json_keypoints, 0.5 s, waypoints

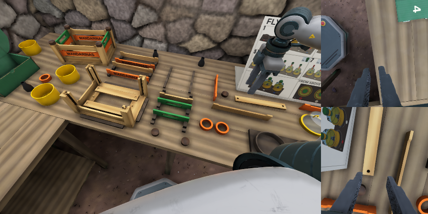R 403 -539 113, -3 -4 -100, -85 53 0, 50. L 381 434 219, 0 0 -100, 57 82 0, 18. Base. Head -18 54. Camera 122 -23 559, 55 -18 -81, -32 -95 0
{"right": {"points": [406.3, -533.8, 233.1, 432.2, -557.2, 113.1, 373.2, -520.0, 113.4]}, "left": {"points": [381.0, 434.3, 339.0, 391.7, 450.1, 219.0, 370.1, 418.8, 219.0]}, "base": [0.0, 0.0, 0.000], "head": [-0.323, 0.948]}

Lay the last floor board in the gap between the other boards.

{"right": {"points": [368.0, -626.9, 173.7, 393.6, -651.1, 53.8, 334.3, -614.5, 54.0]}, "left": {"points": [381.1, 434.1, 339.1, 391.7, 449.9, 219.1, 370.2, 418.5, 219.1]}, "base": [-0.1, 0.0, 0.000]}
